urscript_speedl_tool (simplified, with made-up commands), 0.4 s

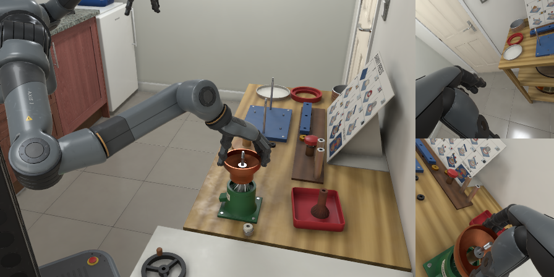R 82 541 837, 3 100 4, 98 -3 18, 90, tips 16 -6 124, 29 101 125, 6 100 125, -17 95 121. L -251 330 1545, 0 100 0, -88 0 -47, 96, tips 17 13 122, 29 -106 123, 6 -107 125, -18 -107 121. Camera 705, 0 50 87, 100 1 0

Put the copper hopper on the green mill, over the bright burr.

right: speedl(in_tool([-0.002, -0.003, 0.074, 0.00, 0.00, 0.00]), a=5)
right: rq_move(56)
right: set_thumb([0.000, 0.000, 0.000])
right: set_index([0.000, 0.000, 0.000])
right: set_middle([0.000, 0.000, 0.000])
right: set_ring([0.000, 0.000, 0.000])
left: speedl(in_tool([0.000, 0.000, 0.000, 0.00, 0.00, 0.00]), a=5)
left: rq_move(0)
left: set_thumb([0.000, 0.000, 0.000])
left: set_index([0.000, 0.000, 0.000])
left: set_middle([0.000, 0.000, 0.000])
left: set_ring([0.000, 0.000, 0.000])
